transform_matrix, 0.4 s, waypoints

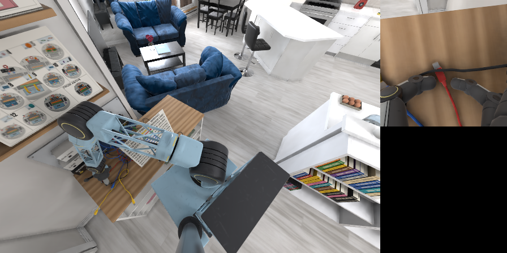R 590 540 828, 10 31 -95, 99 -2 10, 27, tips 0 -26 158, 30 125 157, 0 24 160, -30 123 159. Base. Camera -7 158 1898, 41 -35 -84, -65 -76 0
matrix: -0.016 0.994 0.104 0.590 0.951 -0.017 0.308 0.540 0.308 0.104 -0.946 0.828; gripper: 0.027; thumb: 0.000 -0.026 0.158; index: 0.030 0.125 0.157; middle: 0.000 0.024 0.160; ring: -0.030 0.123 0.159
base: 0.000 0.000 0.000

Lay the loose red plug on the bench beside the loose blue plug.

matrix: 0.026 0.993 0.118 0.588 0.951 -0.060 0.303 0.543 0.307 0.104 -0.946 0.827; gripper: 0.015; thumb: 0.000 -0.020 0.158; index: 0.030 0.125 0.156; middle: 0.000 0.017 0.160; ring: -0.030 0.125 0.156
base: 0.000 0.000 0.001
